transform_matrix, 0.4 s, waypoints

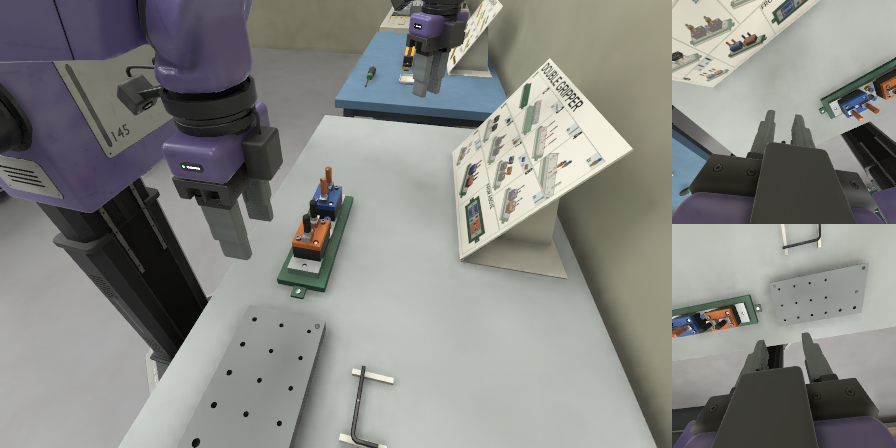R 420 -196 237, 1 1 -100, 4 -100 -1, 50. L 580 245 252, 0 0 -100, -67 -75 0, 26. Base. Camera 580 -408 471, -20 71 -68, 96 27 0
right matrix: 0.999 0.043 0.007 0.420 0.043 -0.999 0.007 -0.196 0.007 -0.007 -1.000 0.237; gripper: 0.050
left matrix: 0.747 -0.665 0.003 0.580 -0.665 -0.747 -0.005 0.245 0.005 0.002 -1.000 0.252; gripper: 0.026
base: 0.000 0.000 0.000

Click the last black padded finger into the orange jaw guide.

right matrix: 0.999 0.035 0.000 0.421 0.035 -0.999 -0.001 -0.200 0.000 0.001 -1.000 0.232
left matrix: 0.746 -0.666 -0.001 0.580 -0.666 -0.746 -0.002 0.245 0.001 0.003 -1.000 0.252
base: -0.001 0.000 0.001
